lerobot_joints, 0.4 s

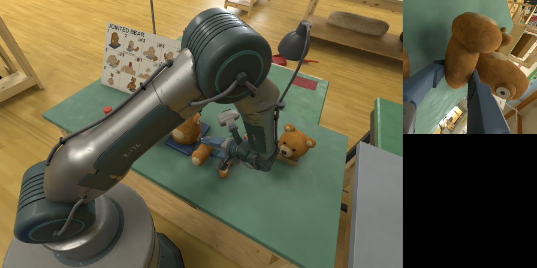R joints 59 45 112 56 70 -77, 408 -254 937, 48 71 -52, 16 51 85, 49. Torso joints 214. Base. Camera -94 -281 1551, 65 6 -75, 17 -98 6
{"j1.pos": 58.9, "j2.pos": 45.4, "j3.pos": 111.8, "j4.pos": 55.5, "j5.pos": 70.2, "j6.pos": -76.9, "grip.pos": 55, "t1.pos": 214.4, "forward.pos": 0.0, "left.pos": 0.0, "turn_left.pos": 0.0}

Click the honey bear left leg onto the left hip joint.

{"j1.pos": 57.5, "j2.pos": 44.8, "j3.pos": 113.7, "j4.pos": 57.2, "j5.pos": 69.0, "j6.pos": -77.7, "grip.pos": 44, "t1.pos": 214.4, "forward.pos": 0.0, "left.pos": 0.1, "turn_left.pos": 0.0}
